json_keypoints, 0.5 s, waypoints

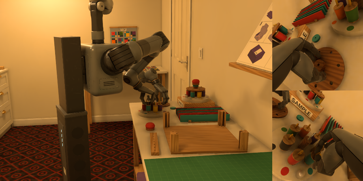R 412 127 74, 7 -5 -100, 93 -35 8, 0, tips 17 35 108, 24 51 109, 6 45 63, -14 43 56. L 610 310 25, 0 0 -100, -34 94 0, 44, tips 17 -17 123, 26 -77 124, 6 -77 124, -13 -40 66. Base. Camera -429 -1401 560, 43 88 -22, 90 -45 -2
{"right": {"points": [404.0, 133.0, 194.0, 402.9, 130.9, 73.6, 421.6, 124.0, 75.2], "thumb": [16.9, 34.5, 107.5], "index": [24.3, 50.8, 108.6], "middle": [5.6, 45.1, 63.2], "ring": [-13.6, 43.0, 56.1]}, "left": {"points": [610.2, 309.7, 144.6, 599.3, 339.5, 24.6, 621.0, 279.8, 24.6], "thumb": [17.0, -16.8, 123.3], "index": [26.3, -76.8, 124.4], "middle": [5.6, -77.0, 124.1], "ring": [-13.1, -40.4, 66.4]}, "base": [0.0, 0.0, 0.000]}

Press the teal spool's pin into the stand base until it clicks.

{"right": {"points": [403.3, 132.8, 187.8, 402.1, 130.5, 67.4, 420.8, 123.6, 69.0], "thumb": [19.2, 40.8, 105.4], "index": [23.3, 45.3, 105.7], "middle": [5.6, 45.1, 63.1], "ring": [-13.4, 42.5, 56.5]}, "left": {"points": [610.6, 309.9, 144.5, 599.5, 340.0, 24.5, 621.4, 279.7, 24.5], "thumb": [17.1, -16.8, 123.2], "index": [26.2, -76.8, 124.4], "ring": [-13.3, -40.6, 65.8]}}
